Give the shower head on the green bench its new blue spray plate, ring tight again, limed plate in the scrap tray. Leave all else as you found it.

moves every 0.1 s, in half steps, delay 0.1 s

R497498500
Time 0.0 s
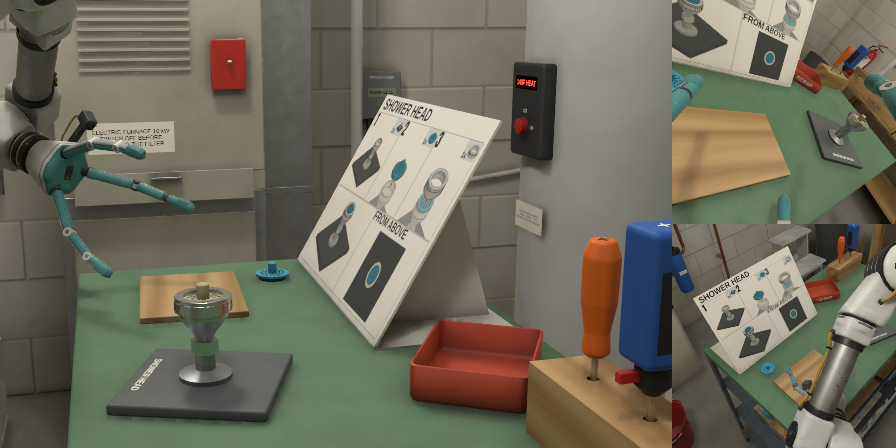C512 R436561547583530454455489411175t500404700i583548700m417548700e409479524

R503496490t500506500i495497500m505497500e498488493
R509492474504500501500t500512500i490494500m510494500e493470482
R518486451514504501500t500512500i490494500m510494500e492444460
R524482433526508502500t500511500i491495500m509495500e497426433
R529480427536512504500t500511500i490495500m510495500e513434411
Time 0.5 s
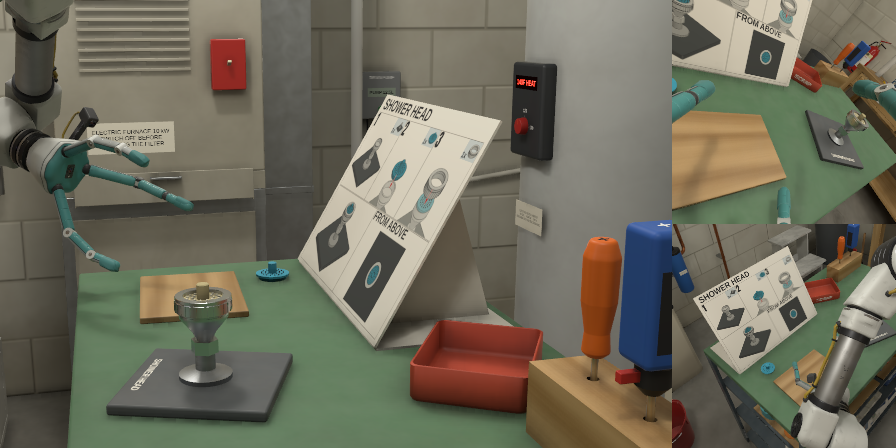C512 R439560541583533455454495412151t500419700i571541700m429541700e407471518

R525482432541514505500t500511500i491495500m509495500
R523484442542518506500t500511500i491495500m509495500
R521486448542518506500t500511500i491494500m509494500
R520484453544520508500t500511500i491494500m509494500
R519484454542522506500t500511500i490494500m510494500
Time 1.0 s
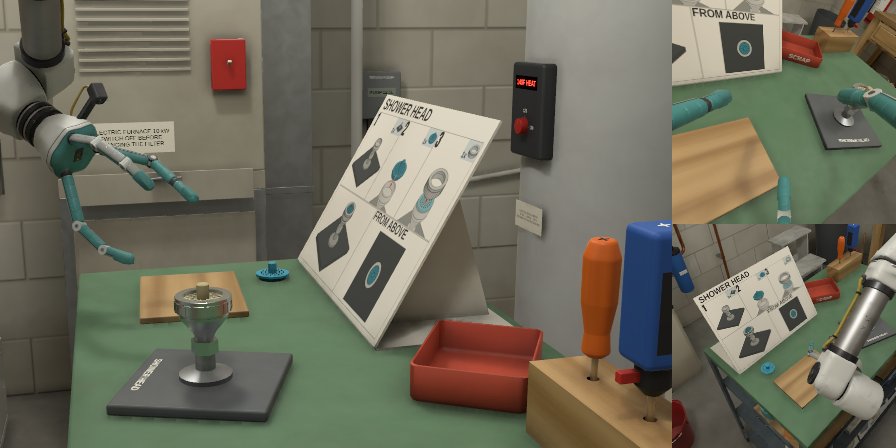C512 R444558528576551459443519420114t500438700i556532700m444532700e414463495

R519484454541524508500t500511500i490495500m510495500
R519486454538524508500t500511500i490495500m510495500
R519486454538524508500t500510500i490494500m510494500
R519486454538526508500t500506499i493496499m507496499
R519486454538526508500t500518497i477487496m523487496
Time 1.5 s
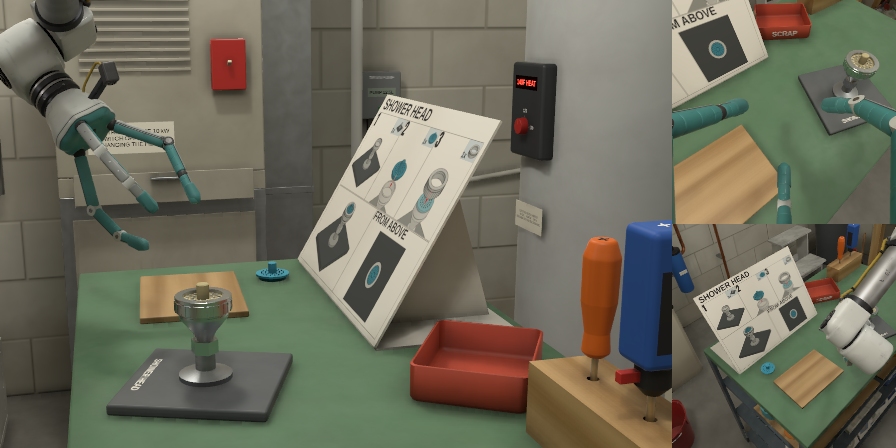C512 R448556518565567464429537440080t500454700i540523700m460523700e419462470

R519486454537528510500t500503500i497498500m503498500
R520488453536530509500t500496501i504502501m496502501
R520488453535530510500i511506502m489506502
R520488453532532511500
R519486454532532511500
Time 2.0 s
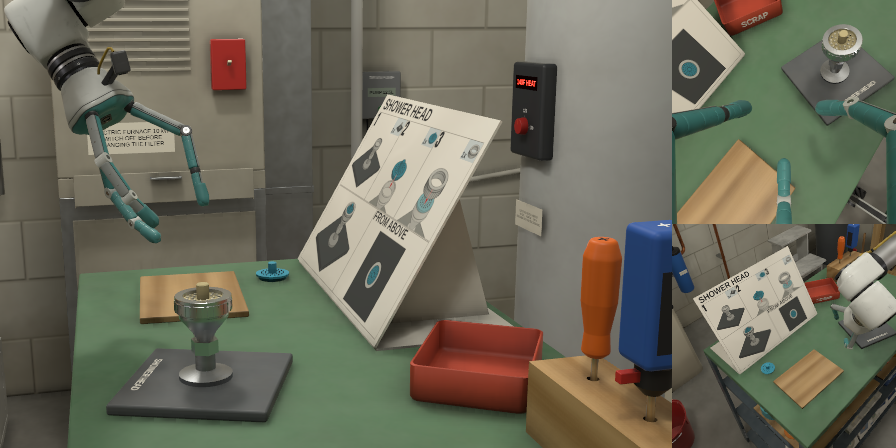C512 R452555508552581471415543469077t500455700i539522700m461522700e420466445

R519488454531534512500
R522488454531534512500
R520490453529534514500
R523490452528534513500
R520490453527536515500
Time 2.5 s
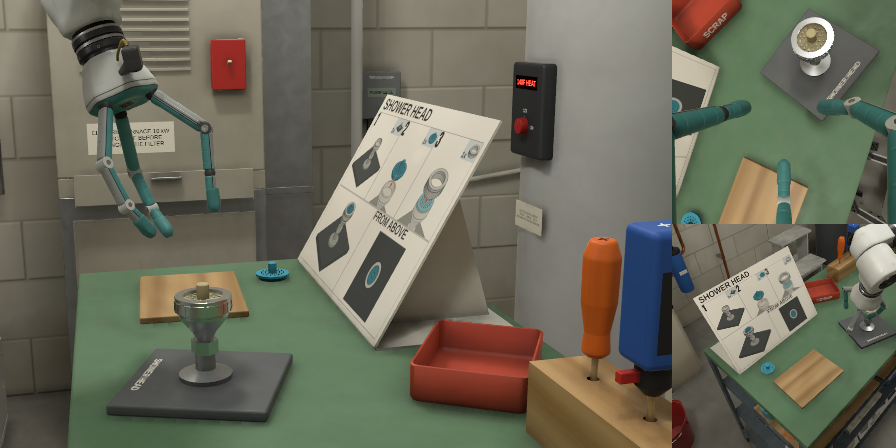C512 R455554499538590479408539498077t500455700i539522700m461522700e418472429

R522490454525536516500
R520490453524538518500
R522492454521538518500
R520492453520538517500
R520494453519538519500
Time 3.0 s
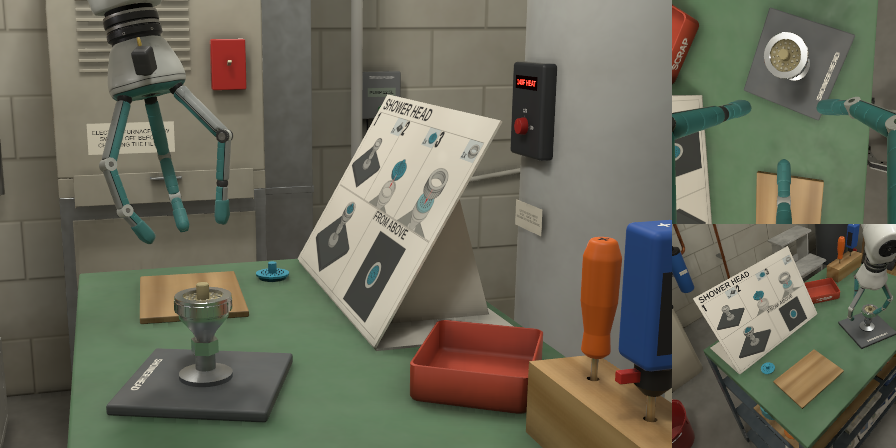C512 R460552488520597489408523533077t500455700i539522700m461522700e414482413

R522494449519538519500
R525496446517540520500
R528498439516538519500
R529504430511532518500e483532463
R526512435508524513500e485528469
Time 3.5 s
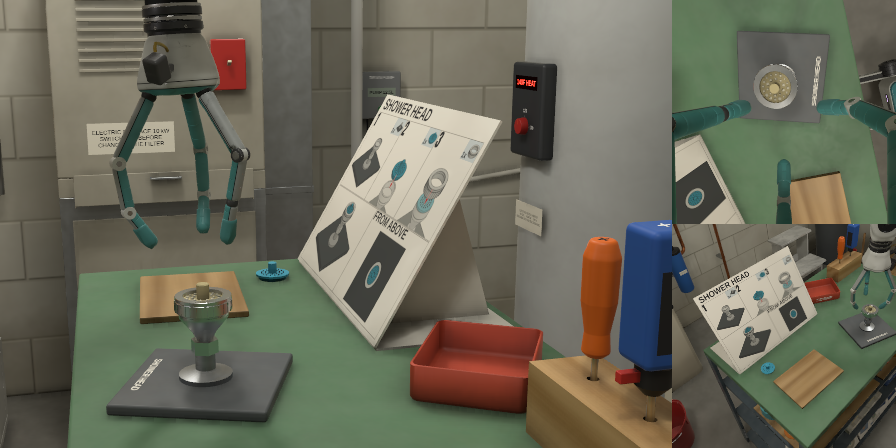C512 R465553476503600498420504560077t500455700i539522700m461522700e411490404

R517520453e489522477
R508520479500506503500
R502512494
hold
hold
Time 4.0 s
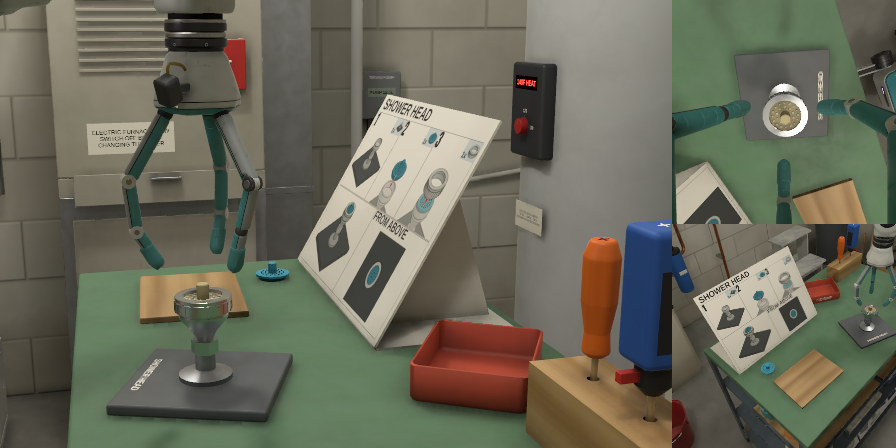C512 R467556470500600500423500564077t500455700i539522700m461522700e410492402

hold
hold
R496496502
R495494504
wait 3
R496510502500510500500t500502500i498499500m502499500
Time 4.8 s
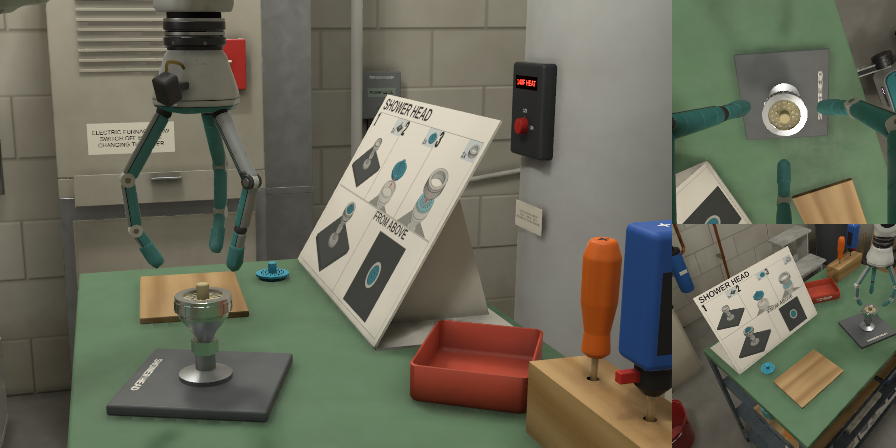C512 R467556470500600500423500564077t500455700i539522700m461522700e410492402

R495524504500522500500t500504499i494497499m506497499
R495538504500534500500t500513498i483490497m517490497
R496542505501540498500t500504500i496497500m504498500
R495544504500532500500t500497501i505503501m495503501
R496542502t500500501i500500501m500500501
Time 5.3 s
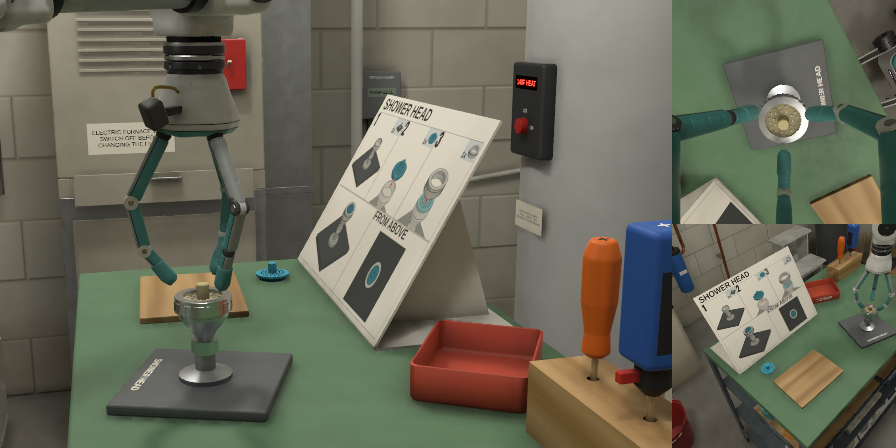C512 R467562470500600500438500578057t500463699i529517699m471517699e411494401

R497530500500506500500t500504500i496498500m504498500
R499516502t500505500i496498500m504498500
Rt500505500i496498500
Rt500506499i492495498m508495498
Rt500518495i476486493m523486493
R496498502t500529491i463478485m537479486
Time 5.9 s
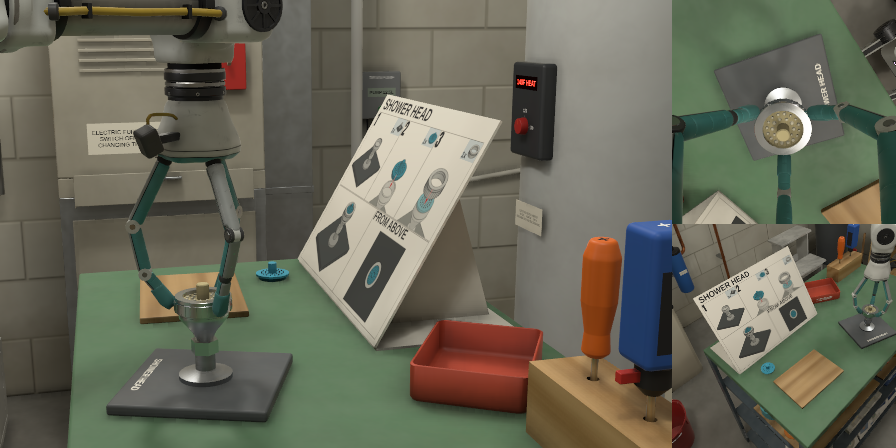C512 R467568470500600500442500581052t500467698i527516699m472516699e411496401

Rt500532490i460477484m539478485
Rt500531491
Rt500530491
R498496503500496500500i462476484
R498496503500482500500
R496496502500464500500e498500499
R496496502500438500500
R496496502498416499500
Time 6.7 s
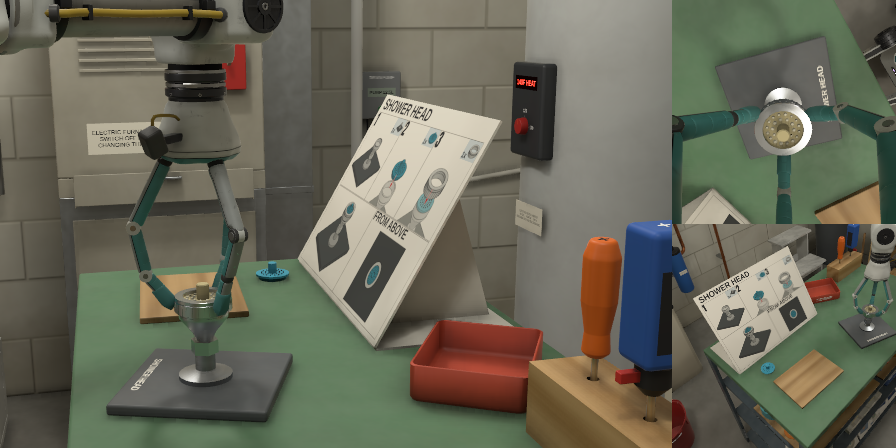C512 R466568470500600500432499573051t500467698i527516699m473516699e411496401

R498496503498392499500
R498496503500376500500e501510496
R498496503500366500500
R498496503501362498500
R498496503501360498500e499512494
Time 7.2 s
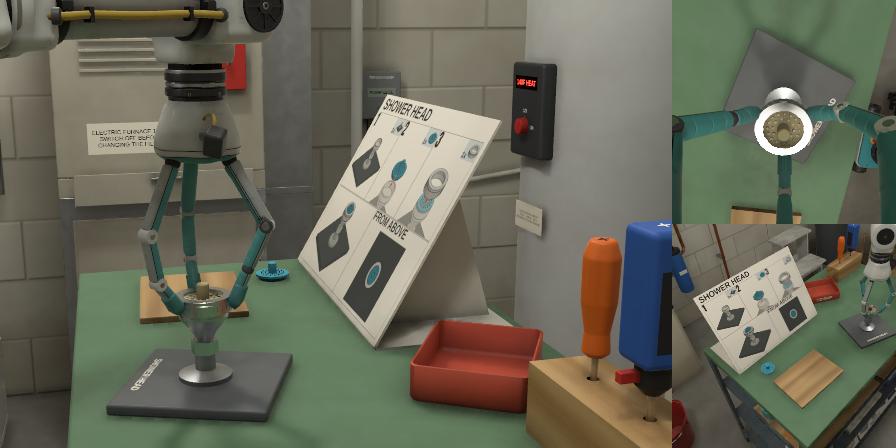C512 R466568470499600500400499507051t500467698i528516699m473516699e411498401

R498496503500360500500
R498496503500360500500
R498496503500360500500e503508500
R498496503501360498500
R496496505501360498500
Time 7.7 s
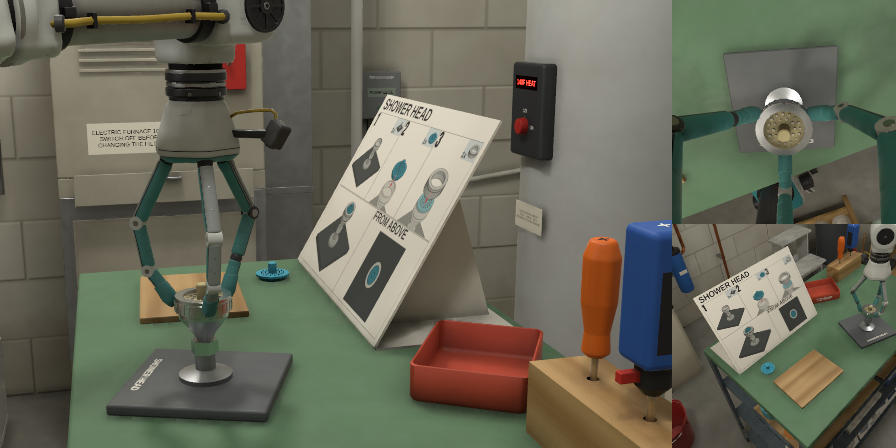C512 R467568470499600500453499412051t500468698i528516699m473517699e412499401

R496496505501360498500
R496496505500360500500e501510498
R496496505500360500500
R496496505500362500500
R498496503500362500500e500508497
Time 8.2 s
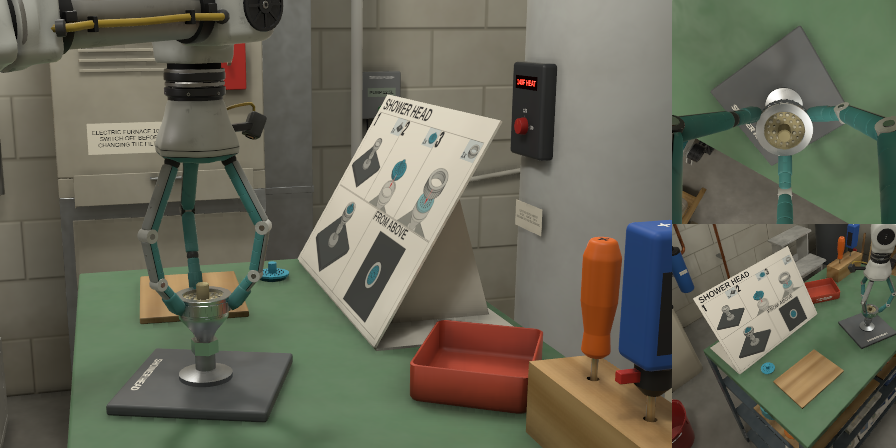C512 R467568470500600499552499415051t500468698i527517699m473517699e412502400

R495496504502360501500t500528492m540478484
R495496504502360501500
R496496505502360501500t500521495i470480490m531483490e501510498
R496496505500360500500t500507499i490493498m511494498
R496496505500376500500t500499500i501500500m499500500
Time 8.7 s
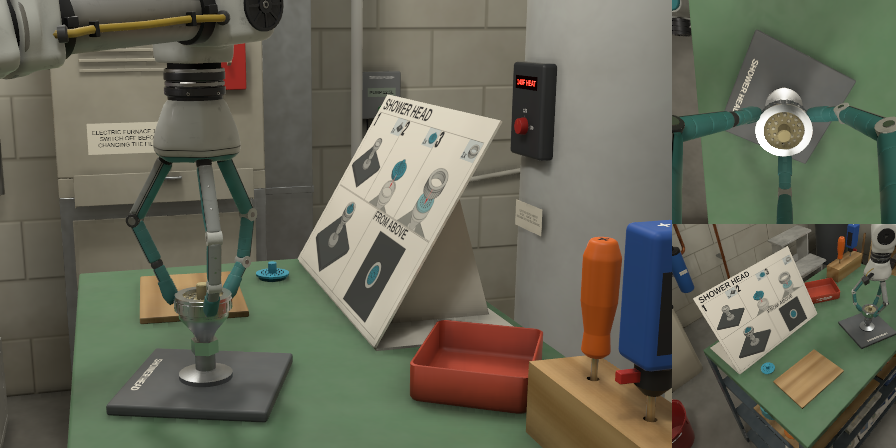C512 R467568470500600500600500502052t500468698i527517699m472517699e413503400

R495498504500452500500t500499500i501501500
R496498502500542500500t500499500i502501500m500501500e498500499
R497498500500608500500t500499500i503501500m500501500
R497496500500634500500t500497500i503501500m499501500
R497498500502640501500e495496496
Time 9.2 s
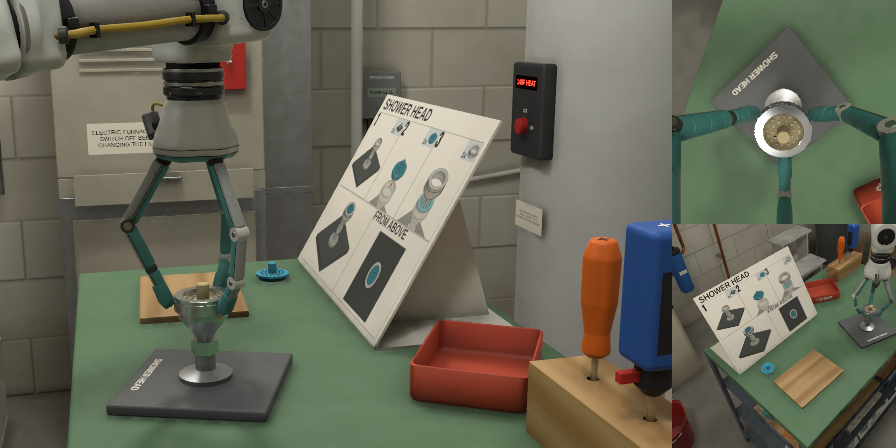C512 R467567471501600500600499501059t500465698i530519699m469519700e413503400

R497498500502640501500t500500499
R497498500500640500500t500501500i502501500m498500500
R499496502500640500500t500499501i503501500e499494502
R499498502500640500500t500498502
R499496502500640500500t500498501
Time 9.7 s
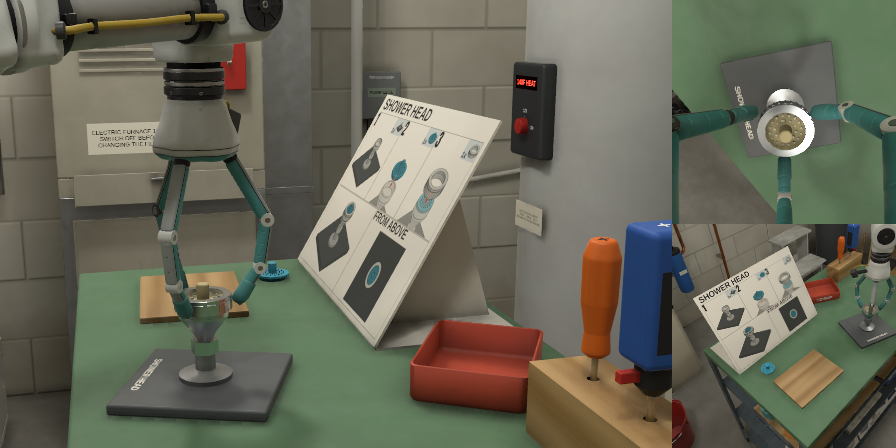C512 R467568471500600500551500414063t500463699i533520699m467520699e412501400

R496498502500640500500t500499500e499494502
R497498500500640500500t500499500i501500501
R496496502498640499500
R496498502500640500500e499494502
R496498502500640500500
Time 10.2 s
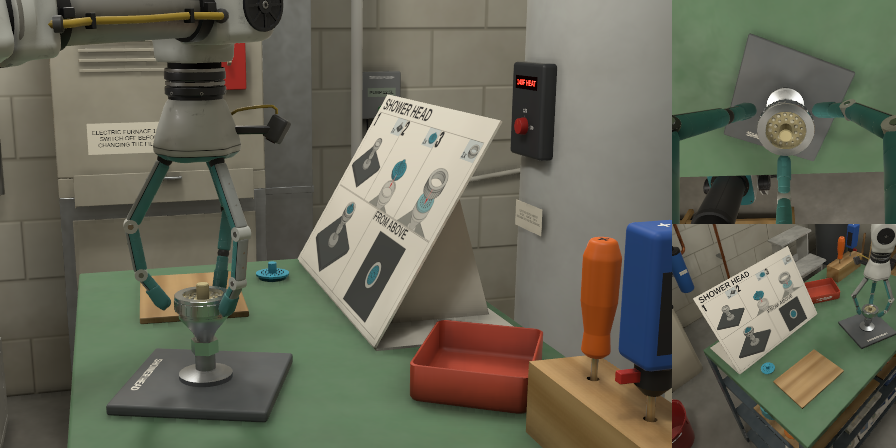C512 R466567471500600500451500413066t500461699i534520700m466520699e412500400

R499496502500640500500
R497496500500638500500e499494502
R497498500500640500500
R497498500500640500500
R497498500500640500500e499494502
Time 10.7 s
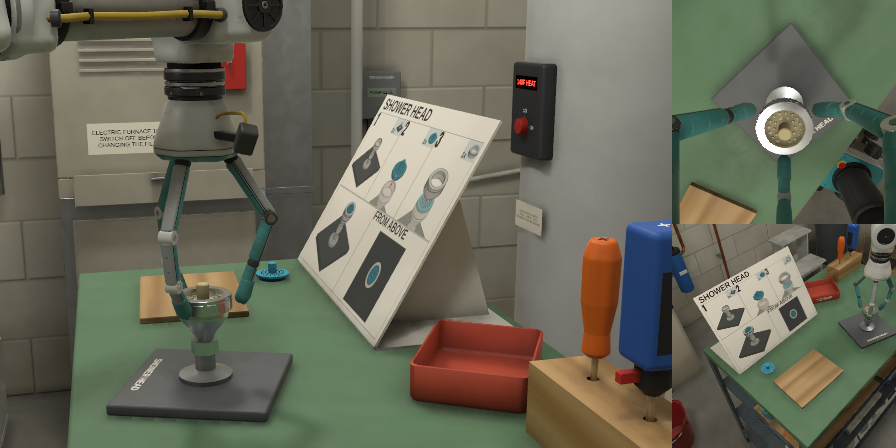C512 R467568471500600500401500488066t500461699i534520700m466520699e411498400

R499498502500640500500
R498496503500640500500t500503500i497498500m502498500
R496496502499640502500t500505500i495497500m504497500e499488504
R497496500499632502500t500505500
R497496500500592500500t500501500i495497500m505498500
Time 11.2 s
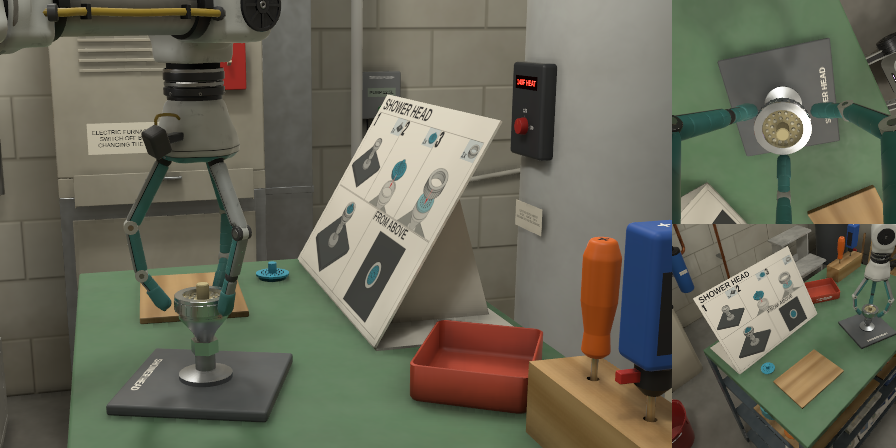C512 R467568471500600500449500586059t500464700i531518700m469517700e411495401

R496498502500548500500t500499500i495497500m505498500
Ri495497500m501500500
Rt500508499i492496498m508494498
Rt500521495i477487492m523486492
Rt500532491i463479485m537478486
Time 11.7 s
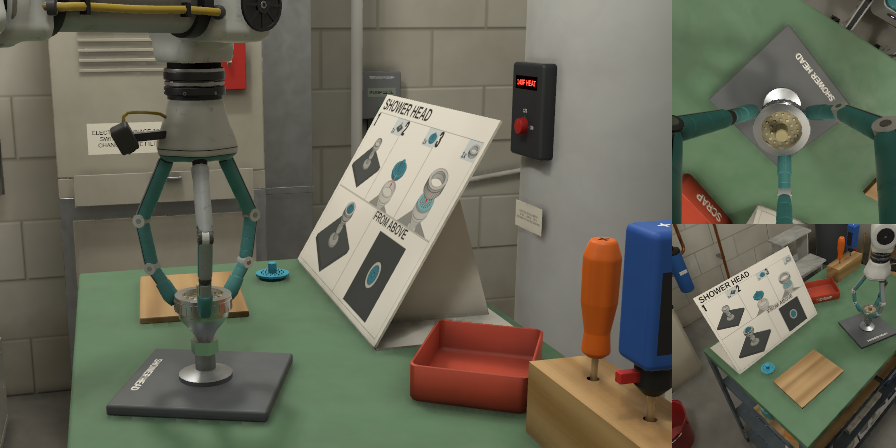C512 R466568471500600500477500597053t500465699i527515700m472517699e411495401

Rt500533490i460478483m540476484
R499496502500476500500t500528492i465480486m535479487
R498496503500430500500t500525493i468482488m532480488
R498496503501390498500t500523494i470483489m530482490
R499496502501368498500t500522495i472484490m529483491
R499496502501362498500t500521495i473484490m527484491
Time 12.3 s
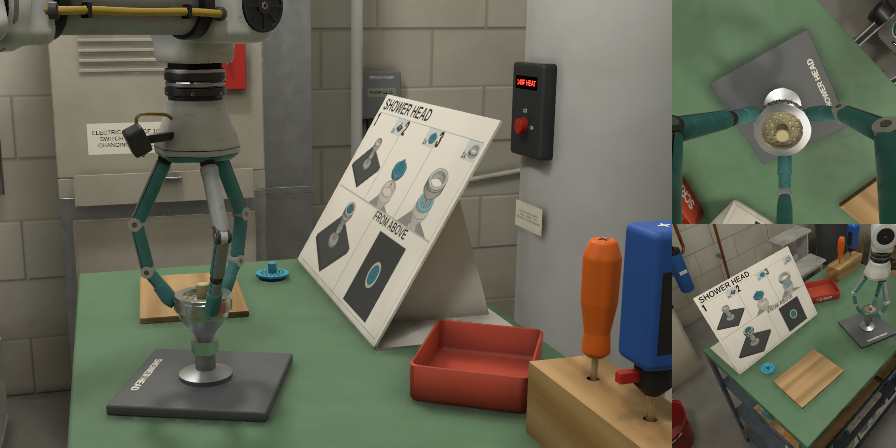C512 R466568470500600500440499580052t500466699i527515699m473517699e411497400

R498496503498360499500t500520495i474485491e503510500
R499496504498360499500m526484491
R499496504498358499500t500519496m525484492
R499496504500358500500e501512496
R498496503501358498500i474486492m525484492
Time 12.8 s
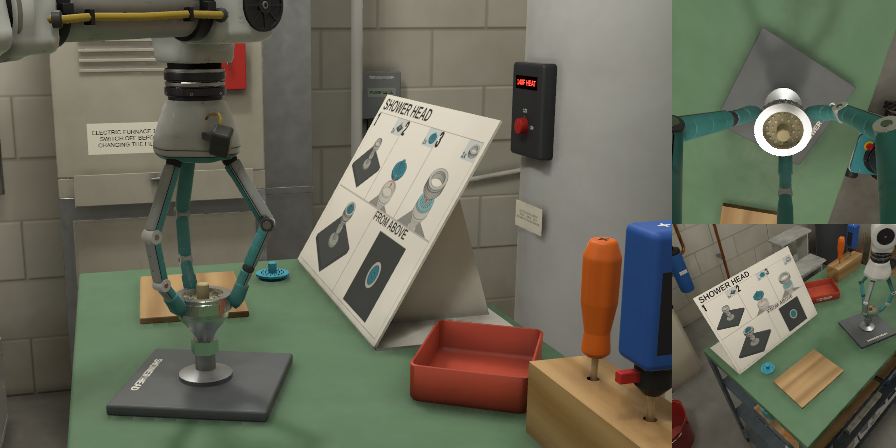C512 R466568470500600499401500488052t500467699i528516699m473518699e412499401

R498496503501360498500t500518496
R496496505501360498500m524485493e501510498
R496496505500360500500i475486492
R496496505500358500500
R496496505500358500500m525485492e501508498
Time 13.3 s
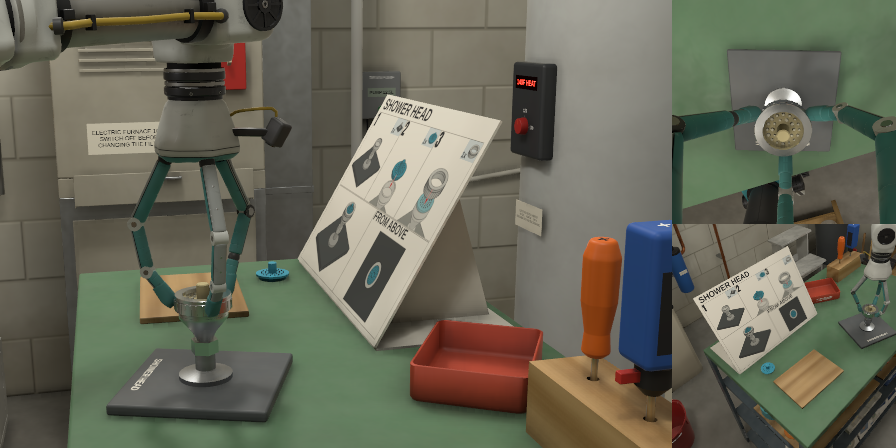C512 R467567470500600500460500408052t500467699i527516700m473518699e412501400

R496496505500358500500
R495496504500360500500
R496496502500360500500e501510498
R496496502502360501500
R496496502502360501500
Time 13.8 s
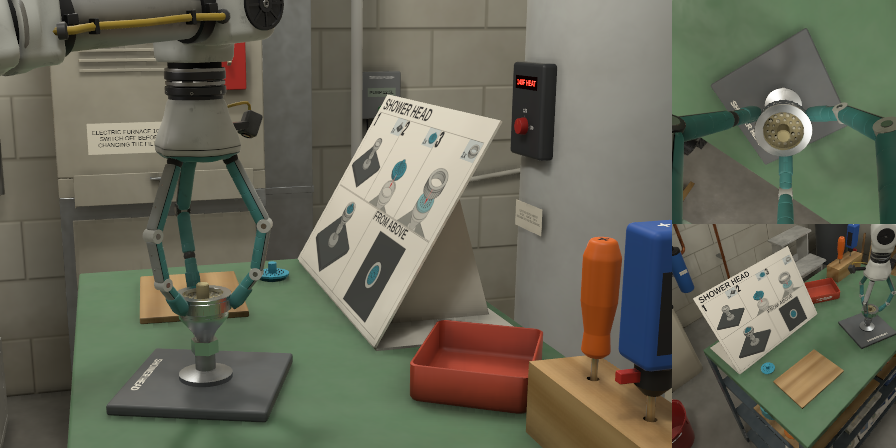C512 R467567470500600500560499420052t500467699i527516699m473518699e413502400

R496496502500360500500e500508497
R496496502500360500500i474485491m525485492
R496496502500360500500t500509498i487492496m513493497
R497496500500360500500t500501500i500500501m501500500
R497496500500410500500t500499500i501500500m500501500
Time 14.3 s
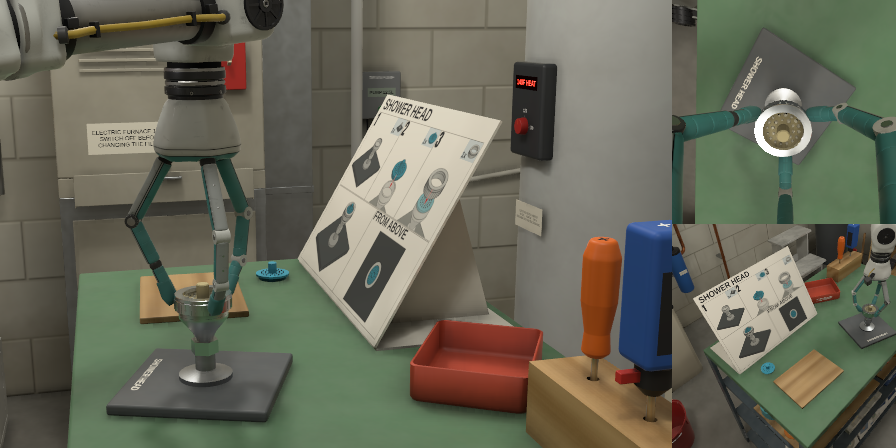C512 R467567470500600500599500512053t500467699i527517699m472518699e413504400

R497496500500498500500t500499500i501501500m499501500e499498502
R497498500500580500500t500498500i501500500m499501500e497492500
R499498502500624500500t500497500i502501500m498501500
R497498500500638500500t500495500i505502500m496501500
R497496500500640500500t500497501m496500500e497496498
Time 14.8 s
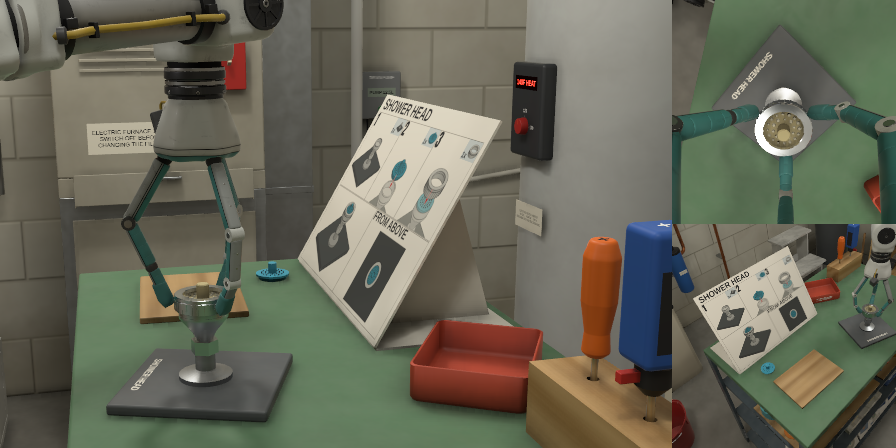C512 R467567470500600500600500490060t500463699i530518700m470520700e413503400

R497498500500640500500
R496496502500640500500
R496498502500640500500e497498498
R499498502500640500500
R499498502500640500500
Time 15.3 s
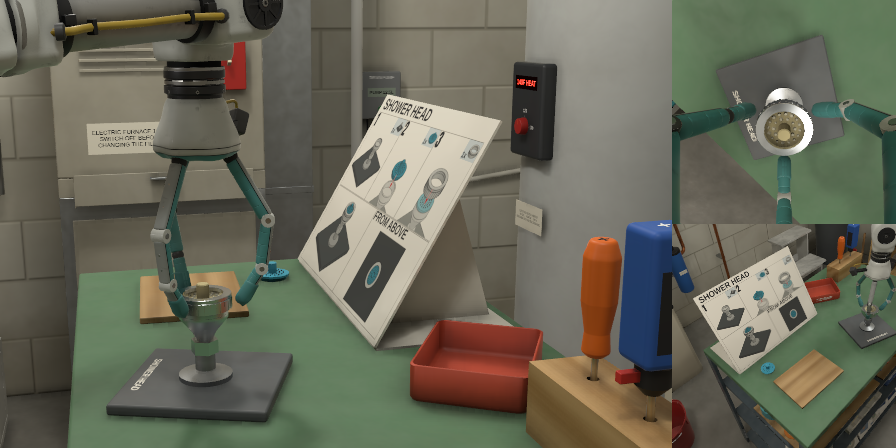C512 R467567470500600500541500409066t500461700i534520700m466520699e412502400

R499496502500640500500e497490500
R496496502500640500500
R496496502500640500500
R496498502500640500500
R499498502500640500500e499494502
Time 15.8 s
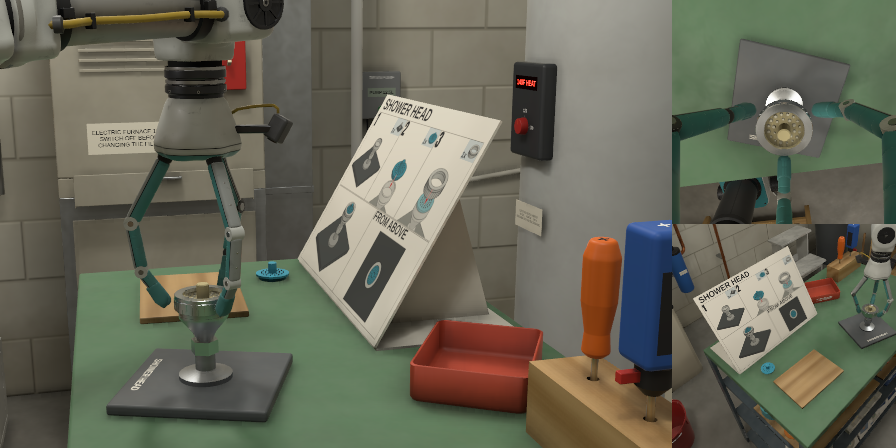C512 R467567470500600500442500419066t500461700i534520700m466520699e412500400

R497496500500640500500
R496496502498640499500
R496498502500638500500e499494502
R499498502500638500500
R499496502500640500500
